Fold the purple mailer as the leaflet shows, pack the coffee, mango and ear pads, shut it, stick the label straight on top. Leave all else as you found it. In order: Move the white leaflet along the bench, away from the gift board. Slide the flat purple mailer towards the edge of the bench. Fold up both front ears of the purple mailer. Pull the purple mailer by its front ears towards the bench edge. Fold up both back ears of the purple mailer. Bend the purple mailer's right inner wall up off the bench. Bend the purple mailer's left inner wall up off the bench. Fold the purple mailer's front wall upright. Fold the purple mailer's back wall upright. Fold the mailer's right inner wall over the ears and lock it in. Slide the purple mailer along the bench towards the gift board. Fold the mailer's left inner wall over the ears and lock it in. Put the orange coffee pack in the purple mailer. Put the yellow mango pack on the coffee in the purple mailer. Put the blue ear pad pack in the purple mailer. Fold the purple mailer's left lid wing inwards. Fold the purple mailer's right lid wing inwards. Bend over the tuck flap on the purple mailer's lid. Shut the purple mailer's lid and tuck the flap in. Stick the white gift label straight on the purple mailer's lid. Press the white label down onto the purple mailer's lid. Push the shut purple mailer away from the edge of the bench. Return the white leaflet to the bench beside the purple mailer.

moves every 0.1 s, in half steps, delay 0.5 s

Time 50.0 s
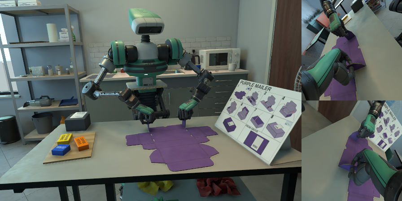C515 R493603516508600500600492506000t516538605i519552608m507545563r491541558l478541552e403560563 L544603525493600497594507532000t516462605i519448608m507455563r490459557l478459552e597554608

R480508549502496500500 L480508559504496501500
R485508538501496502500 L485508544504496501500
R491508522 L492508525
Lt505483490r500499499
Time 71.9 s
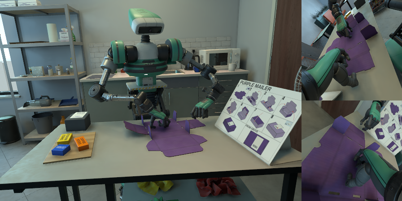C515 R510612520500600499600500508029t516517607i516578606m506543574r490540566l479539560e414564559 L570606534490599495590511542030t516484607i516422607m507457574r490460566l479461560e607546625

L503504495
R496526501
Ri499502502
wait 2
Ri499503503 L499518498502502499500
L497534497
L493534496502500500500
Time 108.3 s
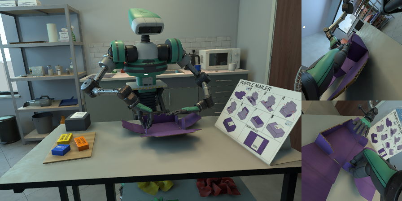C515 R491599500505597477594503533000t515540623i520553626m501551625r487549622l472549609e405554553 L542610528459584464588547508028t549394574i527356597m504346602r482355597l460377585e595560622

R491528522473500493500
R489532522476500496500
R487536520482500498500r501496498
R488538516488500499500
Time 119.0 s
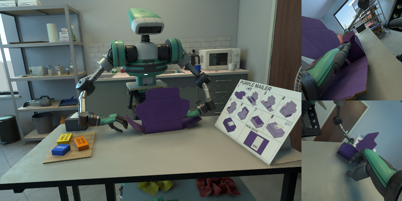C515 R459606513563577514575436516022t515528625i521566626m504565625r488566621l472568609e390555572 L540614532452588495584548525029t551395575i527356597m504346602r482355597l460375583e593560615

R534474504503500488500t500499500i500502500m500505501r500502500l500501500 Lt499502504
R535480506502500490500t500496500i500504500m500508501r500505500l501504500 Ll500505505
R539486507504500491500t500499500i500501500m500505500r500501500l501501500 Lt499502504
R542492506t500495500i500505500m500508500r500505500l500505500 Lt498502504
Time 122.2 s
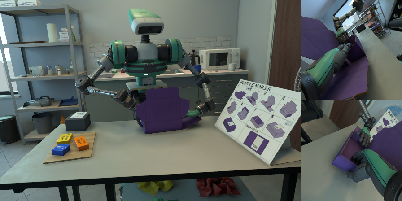C515 R488604520508600502597492521030t515528623i521572625m504572625r488572621l472571610e394550559 L540613532452588494584548524029t551396576i527356597m504346602r482355597l460377585e594560615

R493508494502500492500t500509498m500497500 Ll499501500
R493508494503500486500t500510497i500494499m500496499r500499500 L501528506t499503504
R495508495504500484500t500510497i500493498m500495499r500498500l501498500 L501528506t500503505l500501502
R497506495504500484500t500510497i500492498m500495499 L501530506t500503505l500498499
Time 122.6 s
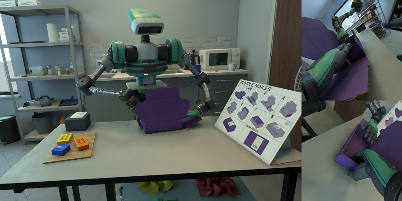C515 R487607519494600499598507521020t516533623i521568624m504568624r488571621l472568610e397551556 L540613532453588494585547524030t552396576i527356597m504346602r482355597l460378586e594560615

R500504498503500488500t500510497m500496499r500498500l500498500 Lt500503506l501502503
Rt500511497i500494499m500496499r500498500l500498500 L501530506t499503506l500501501
Rt500512496i500495499m500496499 Ll500501502
R507502498500500498500t501513495i500494498r500498500l500498500 L501532506
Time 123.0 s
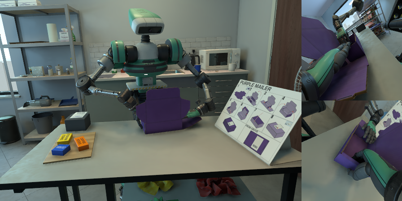C515 R486608519498600500598502521015t516537622i521566625m504566625r488570621l472567610e396551558 L540614532452588496584547526028t551394573i527356597m504346602r482355597l459379585e594560615

Rt501514495i499493498m500496499r500498500l500498500 Lt498504507l501505507
Rt501515494i499492498m500495499r500498500 Ll501507509
Rt501517493i499491497r500498499l500499500
Rt501518492i500490497m501494498r500497499l500498500 Ll501505506
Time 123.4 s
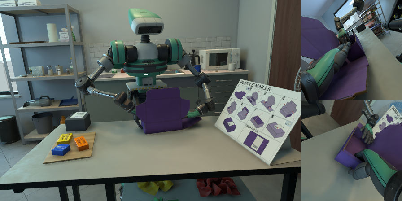C515 R485608519506600501598494521006t516540621i521561624m504561624r488568621l472564610e394551560 L540614532452588496584547526028t552394573i527356597m504346602r482355597l460377583e593560615

Rt501520491i500490496 Lt499503506
Ri500489496m501493497 L501534506l500505506
Rt502522490r500499500l501498499 L499512506
Rt502523489r500499500 L497474503t499504506
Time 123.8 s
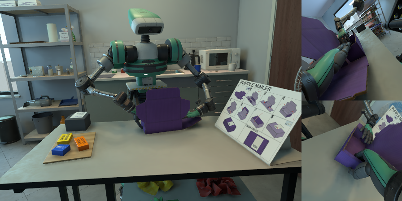C515 R485608519506600501598494521005t516541622i521560624m504561624r488565621l472562610e394551560 L540614532452588496584547525028t551394574i527356597m504346602r482355597l460376584e593560615

Ri499488495m500493497r500499500l500498499 L490444500505496495500t499502504
Rt502524488i499487495m500492497r500499500 L478426497501490494500t502500499l500501500
L471436499500484490500t505499496l500497497
Rt502525487i499485494r500498500 L466450498501476486500t505499495l500496495e527470515
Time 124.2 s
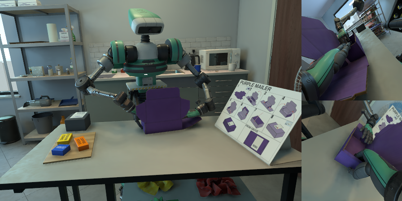C515 R486608519506600501598494521004t516541622i521559624m504560624r488562620l472561610e394551560 L540614532452588495584548525028t551395574i527356597m504346602r482355597l461377585e593560615

Rt502527487i499484494m500490496l501498500 L464458497501472486500l500497496
L461460499499472485500
L461460499499472485500l500499499
Rt502526486i500483493r500497499 L461460499499470485500
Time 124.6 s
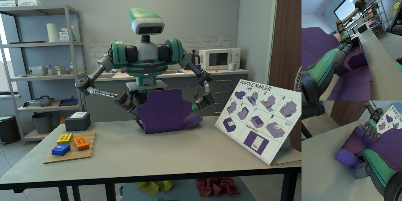C515 R486608518506600502597493521004t516542622i521560624m504560624r488561620l472560609e394551560 L538604532455589496585544529031t550397580i527356597m504346602r482355597l460382590e598557617

L469468499498476489500
L484484498
hold
L500502498500500500500
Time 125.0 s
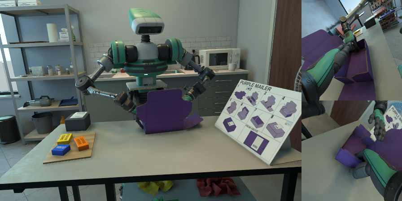C515 R486608518507600502597493521003t516542622i520560624m504560625r488561621l472560609e394551560 L531594531468594489582534546030t555396575i527356597m504346602r482355597l460378585e603551620

hold
hold
L502500500t501500501i498504505m500501501
Lt502508506i494521519m499521516r500509509l500501502
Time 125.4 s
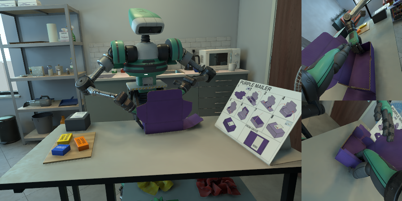C515 R486608518507600501597493521003t516542622i522561625m504560625r487561621l472560610e394551560 L525588531477596484577528558030t555397575i527356597m504346602r482355597l460377585e604550619

L500500500t498521512i490552530m499573521r502548523l502519514
Lt487535512i492579523m501601486r506590504l510563514
Lt474543503i497570508m503579455r507588464l516579484
Lt472538496m502533455r505550447l513556460
Rt501525487l501497499 Lt480525493i501515497m501506479r502513464l509519463
Lt491510497i500506498m500501494l503502484
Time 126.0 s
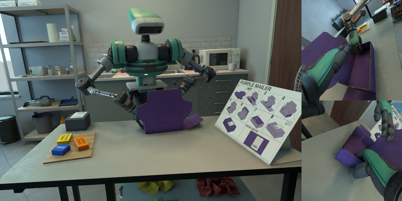C515 R486608518507600501597493521003t516542622i522560625m504560625r487560621l472560610e394551560 L525588531477596484576528558026t556398577i524363604m504352608r482357600l460377585e604550619

Lt496502497i500503499m500500498l501500495
L481500502498494500500t499502498
L448498504495486503500t498501498i500502500
L422496506494482507500i500501500
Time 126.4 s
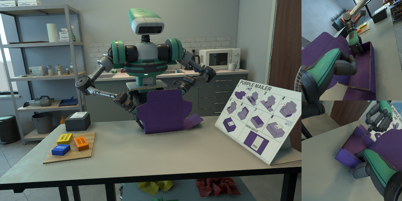C515 R486608518507600501597493521003t516542622i522560625m504560625r487560621l472560609e394551560 L525588531477596484577528558000t532444586i517446626m506456581r490459579l475459577e604550619

L414496508494480507500
L416496507493480504500
L416496507493480504500
L416496507492478506500
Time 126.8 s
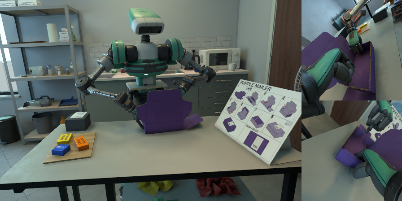C515 R486608518507600502597493521003t516542622i522560624m504560625r487560621l472559609e394551560 L523588531478596483576528559000t523455582i517451625m506456575r490460566l478461560e603551619

L417494505492478506500
L436496503493484504500
L471498501496492501500
L494500501
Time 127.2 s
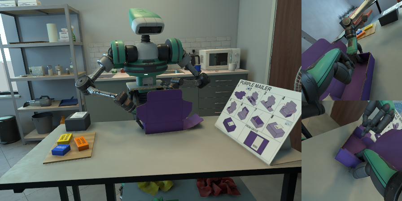C515 R486608518507600502597493521003t516542622i522560624m504560625r487560621l472559609e394551560 L506587532476594475565534568000t521455580i517452625m506456575r490460566l478461560e591563619

Rt500525487m501489495r501496499l500498500
hold
hold
L495512495500502500500
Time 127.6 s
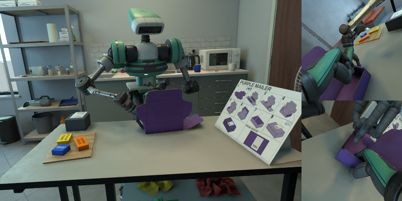C515 R486608518507600501597493521003t516542622i522560625m504560625r487560620l472559609e394551560 L489586533476592468553540575000t521455580i517452625m506456575r490460566l478461560e573574622

L490524491500504500500
L491528494
L497522497
L500514500
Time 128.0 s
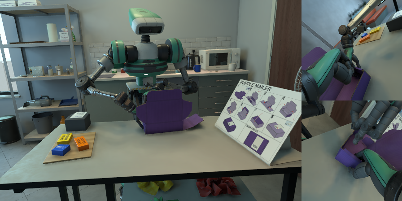C515 R486608518507600501597493521003t516542622i522560624m504560625r488560621l472559610e394551560 L488586533477591467552541575000t521455580i517452625m506456575r490460566l478461560e571575623

hold
Rl501499499
hold
hold
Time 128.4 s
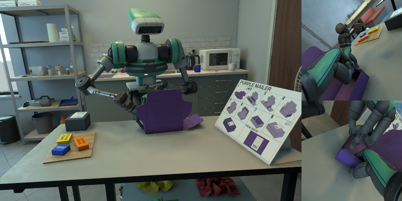C515 R486608518507600501597493521003t516542622i522560624m504560625r488560621l472559610e394551560 L487590532476591467554541574000t521455580i517452625m506456575r490460566l478461560e571575622

L502506499
L504514499
L504518501
L504520501
L504526499
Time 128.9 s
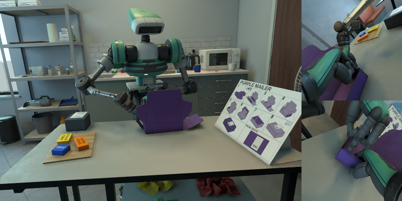C515 R486608518507600501597493521003t516542622i522560624m504560625r488560621l472559609e394551560 L487592532476591467554541574000t521455580i517452625m506456575r490460566l478461560e571575623

Rt500524488r500496498l501499500 L504532499
L504532499
L505532497505500497500
Li500503499
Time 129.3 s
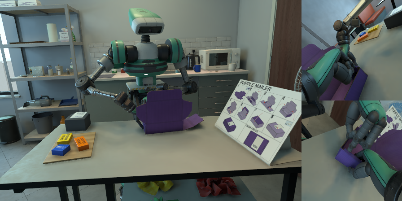C515 R486608518507600501597493521003t516542622i522560624m504560625r488560621l472559609e394551560 L487593532476591466554542573000t521455580i517452625m506456575r490460566l478461560e571575624

hold
L503532497
Li501503499
hold
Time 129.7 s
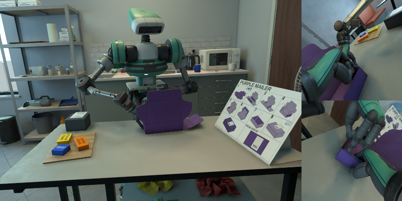C515 R486608518506600501598493521003t516542622i522560624m504560625r488560620l473560609e394551560 L487593532474590465553543573000t521455580i517450625m506456575r490460566l478461560e572574624

L505536497i501504499
L505542497
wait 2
Li500505498
hold
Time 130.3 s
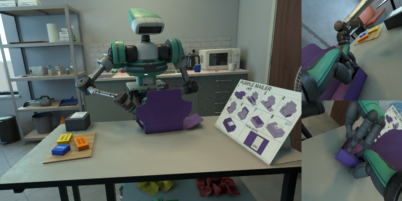C515 R486608518506600501598493521003t516542622i522560624m504560625r488560620l473559609e394551560 L487593532474590465553544573000t521455580i517450625m506456575r490460566l478461560e572574624

hold
hold
R501502496
hold
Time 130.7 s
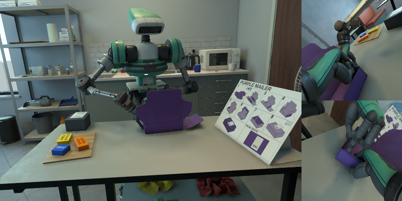C515 R486608518506600501598493521003t516542622i522560624m504560625r488560620l473560609e394551560 L487594532474590465553544572000t521455580i517451625m506456575r490460566l478461560e572574625

hold
R499502498 Li500503499
R501502496
R501502496
R501502496500500500500
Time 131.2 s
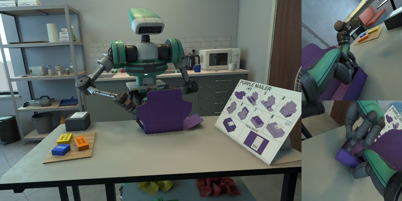C515 R486608518506600501598494521003t516542622i522560624m504560625r488560620l473560609e395551560 L487594532474590465553544572000t521456580i517452624m506456575r490460566l478461560e572574624

Rt499524488l499499500
Rt499517493i499488496m500492497r500497499
Rt500505498i500496499m500498499r500499500l500499500
Rt500499500i500501500m500501500r500501500l500501500
Rt500499500i500501500m500502500r500502500l501502500 L505540497
Rt500499500i500502500m500502500r500502500l500503500
Rt500499500i500502500m500503500r500503500l500503500
Rt500499500i500502500r500501500l500502500
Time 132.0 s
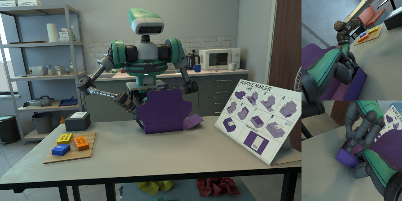C515 R486608518506600501597494521004t516542622i522560625m504560625r488560620l472559609e395551559 L487594532474590465553544572000t521456580i517451625m506456575r490460566l478461560e572574625

Ri500502500r500499500 Li500503498
Li500502499
hold
hold
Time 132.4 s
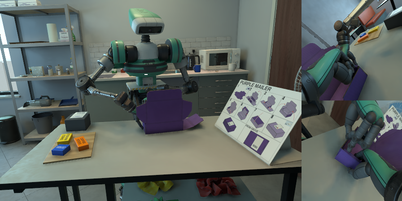C515 R487608518506600501597493521008t516539623i522562625m504562625r488562621l473561609e395551559 L487594532474590465553544572000t521456580i517451625m506456575r490460566l478461560e572574625

Li500501499
Li500500499
hold
Li500499500
hold
Ri500500499
Li499498500
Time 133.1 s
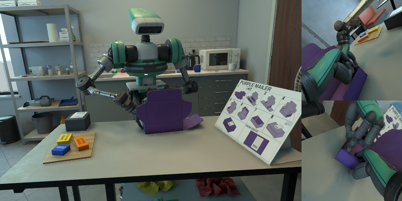C515 R487608518507600501597493521011t516538623i522565625m504564625r488562621l473563609e395551560 L487594532474590465553544572000t521456580i517452625m506456575r490460566l478461560e572574625

Ri500499500
R499502498i500498501 Li499498500
R497502497i500497501 Li499498500
Ri500497500 Li499497500
